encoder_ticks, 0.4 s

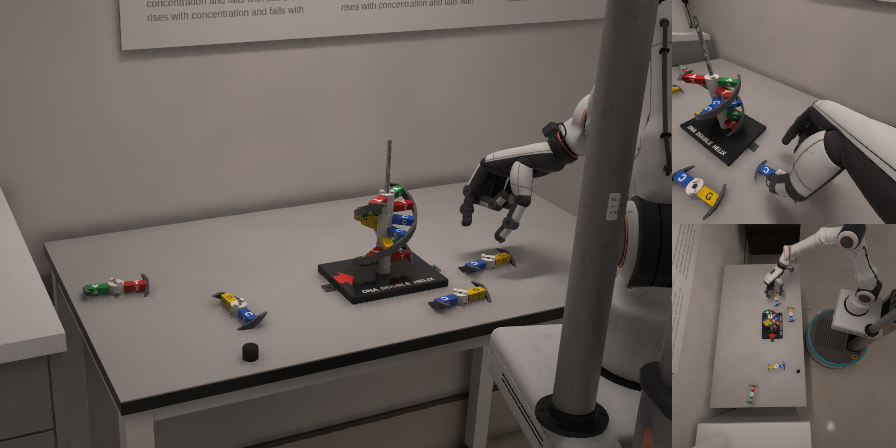R joints 14 31 105 48 58 -97, 629 54 89, -20 38 -90, 86 51 2, 41, tips 21 24 176, 21 109 178, 9 62 105, -14 57 94, -30 55 85. Torso joints 492. Camera -1015 623 794, 91 -16 -38, -16 -99 3
2207,2406,3241,2592,2704,939,41,21,24,176,21,109,178,9,62,105,-14,57,94,-30,55,85,492

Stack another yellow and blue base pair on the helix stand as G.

2223,2425,3271,2658,2651,905,41,21,24,176,21,109,178,9,62,104,-14,57,94,-29,56,85,492
